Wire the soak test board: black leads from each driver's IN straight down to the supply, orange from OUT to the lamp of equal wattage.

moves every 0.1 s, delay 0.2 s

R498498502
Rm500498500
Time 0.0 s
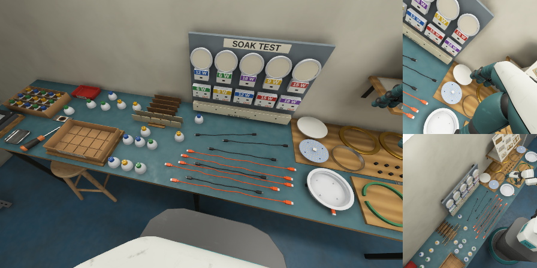C553 R599566309500600500522500597096t515488623i521606624m504606625r487607622l472604602e621536211 E513553

Ri498500500m500481499r500489501l500498501
Ri496500500m500456485r500458494l502476507
Ri495500500m502445462r502437467l506446496
Rm502460457r503450448l507439468
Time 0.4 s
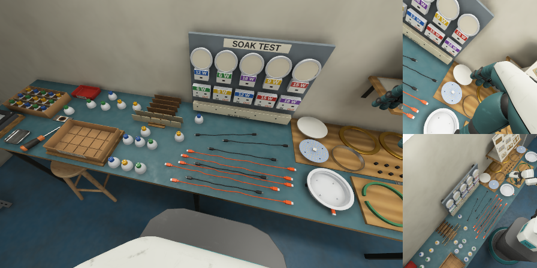C553 R599566309500600500522500597096t515488623i520606624m504593625r487599622l472602603e622537211 E513553

Ri498500500m502483469l505462455
Rl501489465
Rm500499494l500500486
Rm500500496r500501495l501500495
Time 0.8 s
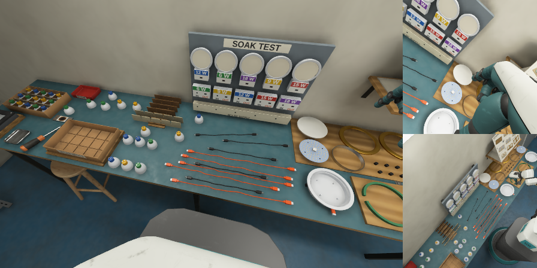C553 R599566309500600500522500597071t515488623i516605624m506544580r490540572l479537570e622537211 E513553

Rl501501497 B500500503
Rr500500498l501500498 B499500509
Rr500500499l500501499 B499500518
B498501528
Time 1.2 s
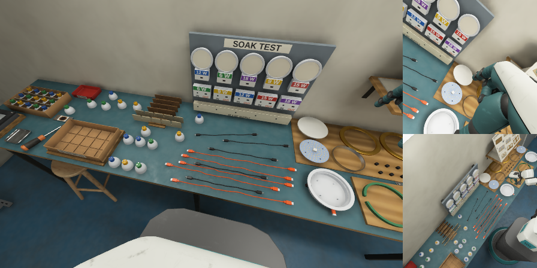C553 R599566309500600500522500597072t515488623i515605624m506544575r490540567l479538561e622537211 E513553

B498501538
B497501546
B497501554
B496501560
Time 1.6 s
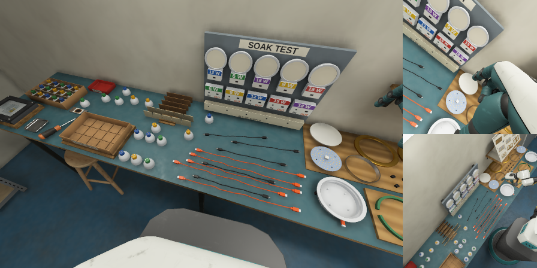C553 R599566309500600500522500597072t515488623i515605624m506544575r490540566l479539560e621537209 E513553

B496501567
B496501572
B495502576
B495502579
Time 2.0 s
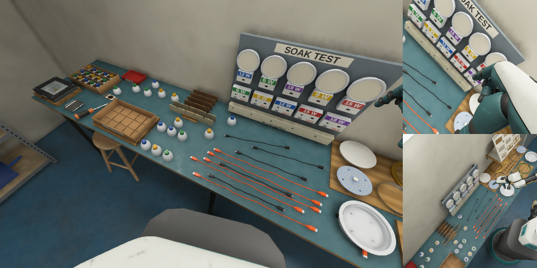C553 R599566309500600500522500598072t515488623i515606624m506544575r490540566l479539560e621537208 E513553

B495502581
B495501581
B495501581
B495501581
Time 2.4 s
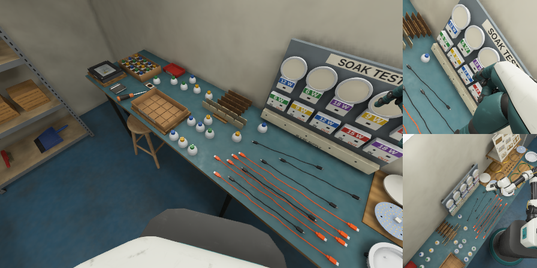C553 R599566309500600500522500598072t515488623i515606624m506544575r490540566l479539560e621537208 E513553

B495502579
B495502575
B496501570
B496501563
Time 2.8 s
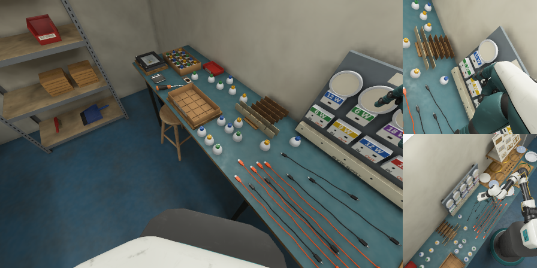C553 R599566309500600500522500597072t515488623i515606624m506544575r490540566l479539560e621537208 E513553

B496501558
B497501550
B498501542
B498501533
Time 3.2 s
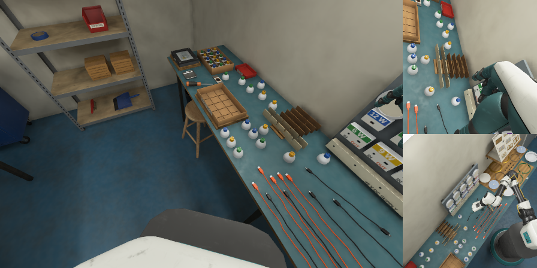C553 R599566309500600500522500597072t515488623i515606624m506544575r490540566l479539560e621537209 E513553

B498501524
B499500515
hold
hold
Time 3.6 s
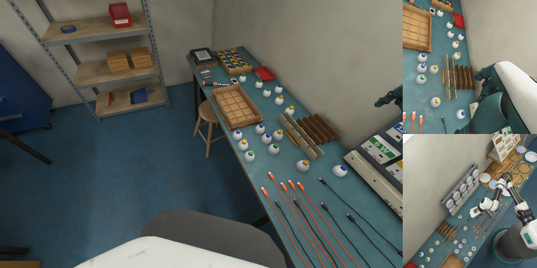C553 R599566309500600500522500597072t515488623i515606624m506544575r490540566l479539560e621537210 E513553

hold
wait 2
E498500
E484499
E459497
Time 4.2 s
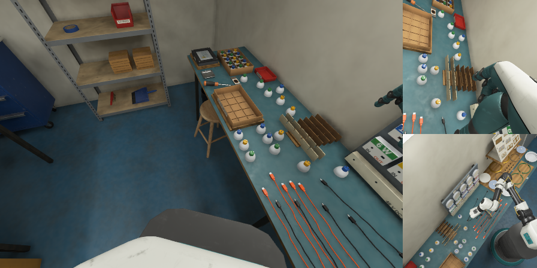C553 R599566309500600500522500597072t515488623i515606624m506544575r490540566l479539560e622537211 E513553

E427494
E396491
E371489
E353488
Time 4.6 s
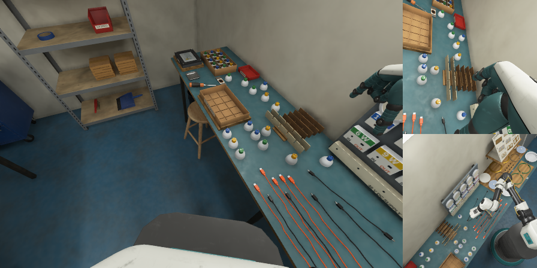C552 R587566323500600500508500600072t515488623i515606624m506544575r490540566l479539560e623537229 E505552

E344487
E344487
E354488
E373489
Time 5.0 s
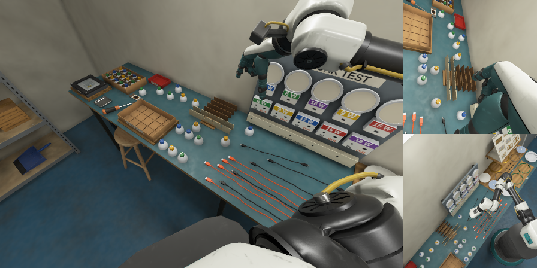C549 R521567356500600500451500587072t515488623i515606624m506544575r490540566l479539560e603538299 E471549

E400492
E433495
hold
hold
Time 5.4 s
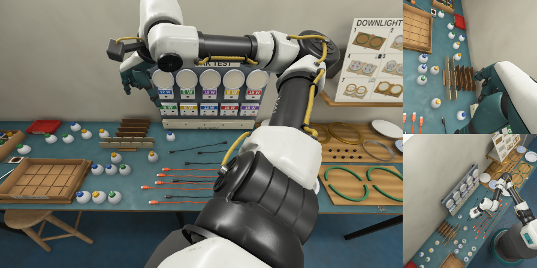C547 R449568348500600500412500547072t515488623i515606624m506544575r490540566l479539560e549539345 E438546

hold
hold
hold
hold
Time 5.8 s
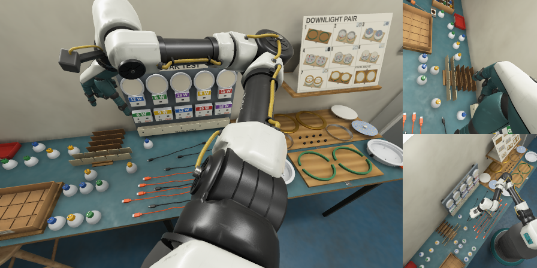C546 R434568341500600500406500535072t515488623i515606624m506544575r490540566l479539560e534539351 E431546

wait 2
R497500501500501500500
R497504506501503499500
R496509511501505498500
R496514516501507497500
R497518520502509497500
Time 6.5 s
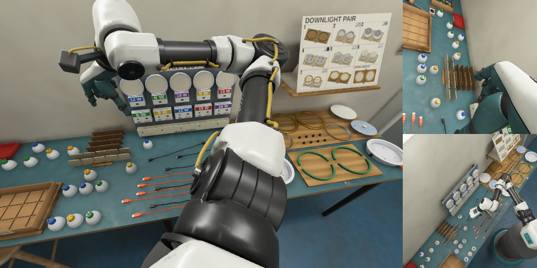C546 R434569343500600500407500537072t515488623i515606624m506544575r490540566l479539560e533542351 E431546

R498523524503510496500
R500529528503512495500
R504533531504514494500
R509538534505516493500
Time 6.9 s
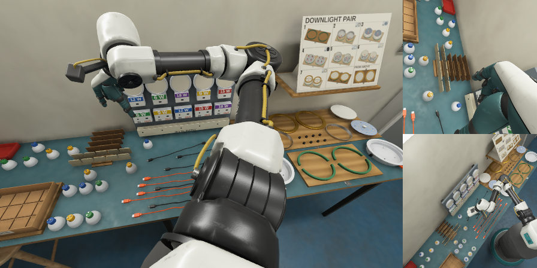C546 R434577352505600502412503548072t515488623i515606624m506544575r490540566l479539560e532546352 E431546

R514542536506517492500
R521546536508518491500
R528548535509518490500
R535549534510518489500
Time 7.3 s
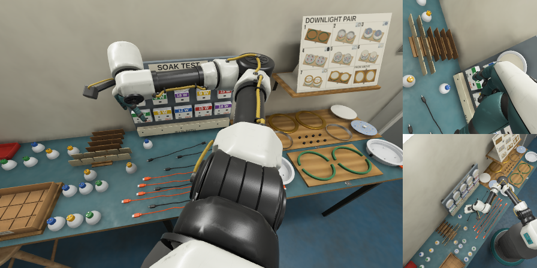C546 R439594366516599506426508567072t515488623i515606624m506544575r490540566l479539560e530553353 E431546

R541549532512519488500
R547546528513518488500
R552542525514516487500e513525491
R556539519514515487500e515523490
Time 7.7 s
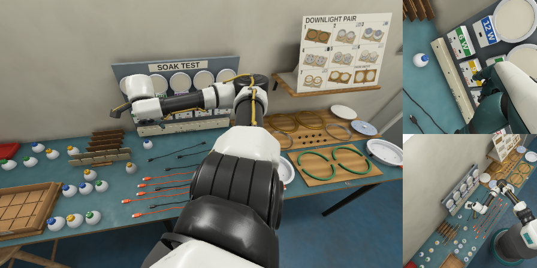C546 R454615381533594512448507585072t515488623i515606624m506544575r490540566l479539560e532563351 E431546

R558532516515513487500
R559528512515512487500e518516488
R557521508515510487500e517510489
R554516505514508487500
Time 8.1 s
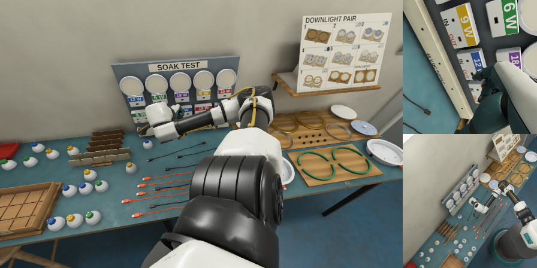C546 R478631391553582521469496595072t515488623i515606624m506544575r490540566l479539560e538573347 E431546

R549511502513506489500
R544507500512505490500e515504490
R537504499510504491500e514506490
R531502498508503492500e512506491
